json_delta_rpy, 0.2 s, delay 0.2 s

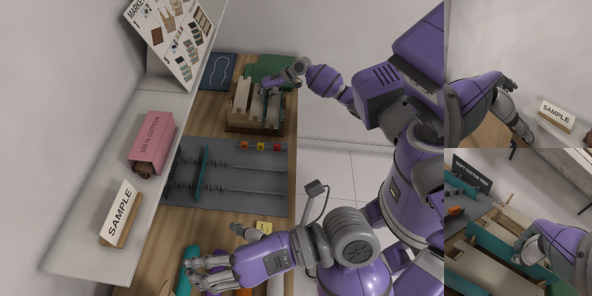R 298 -610 108, 15 -3 -99, 96 -23 16, 4, tips 15 35 125, 23 54 125, 6 54 125, -10 43 56. L 551 207 518, 70 -46 -55, -68 -66 -31, 96, tips 15 12 123, 21 -106 124, 4 -106 125, -13 -107 122. Base. Camera 525 405 1026, -1 -63 -77, -100 7 -5

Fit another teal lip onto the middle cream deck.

{"right": {"position": {"x": 0.0, "y": 0.0, "z": 10.2}, "grip": 0.20, "thumb": {"thumb_x": 0.0, "thumb_y": -7.9, "thumb_z": 0.3}, "index": {"index_x": -0.2, "index_y": 9.2, "index_z": -0.2}, "middle": {"middle_x": 0.0, "middle_y": 10.6, "middle_z": 0.2}, "ring": {"ring_x": 0.0, "ring_y": -2.1, "ring_z": 4.0}}}
